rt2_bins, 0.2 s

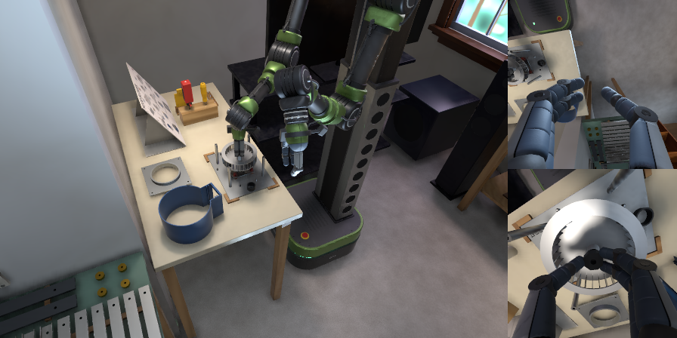R 481 2 919, 1 0 -100, 34 94 0, 19, tips 0 -19 145, 12 18 146, -12 17 146. L 483 421 1210, 0 0 -100, 23 97 0, 25, tips 0 22 146, 12 -20 147, -12 -20 147. Base. Camera 852 984 1867, -29 -64 -71, -91 40 1

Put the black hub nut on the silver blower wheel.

0 128 128 128 128 128 128 208 128 116 131 128 136 130 128 138 131 128 128 128 128 128 128 204 128 128 128 128 128 128 128 128 128 128 128 128
